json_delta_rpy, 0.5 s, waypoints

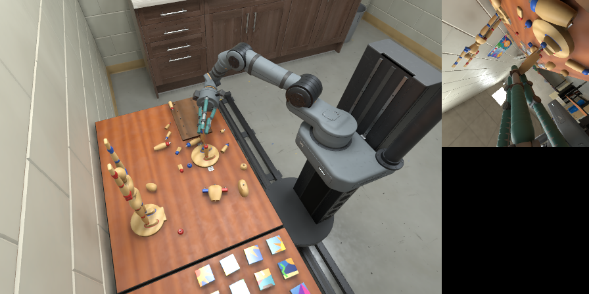R 479 -263 131, 47 88 -10, -7 -8 -99, 19. Base. Camera 668 411 920, -23 -56 -79, -93 37 0

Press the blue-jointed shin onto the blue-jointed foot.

{"arm": {"position": {"x": 9.5, "y": 15.0, "z": -4.3}, "rotation": {"roll": 0.9, "pitch": -1.9, "yaw": -1.0}, "grip": 0.00}}
